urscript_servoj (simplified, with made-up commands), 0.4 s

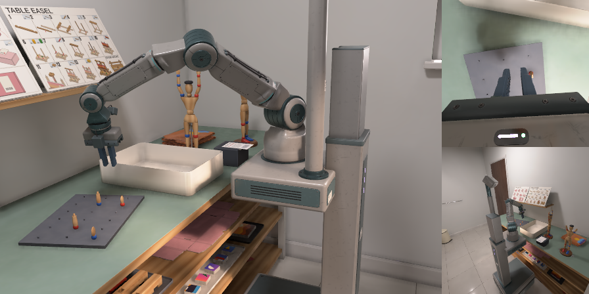R joints -60 51 -37 77 16 65 101, 549 330 148, 5 -24 -97, -97 -25 1, 18. Torso joints 481. Base. Camera -361 1367 564, 42 -86 -27, -90 -43 -3
servoj([-1.0464, 0.8840, -0.6415, 1.3492, 0.2788, 1.1300, 1.7699])
rq_move(212)
set_torso([0.481])
set_base([0.000, 0.000, 0.0000])

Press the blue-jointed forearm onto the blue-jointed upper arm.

servoj([-0.9986, 1.0719, -0.5929, 1.1378, 0.3174, 1.1417, 1.8250])
set_base([0.000, 0.000, -0.0004])
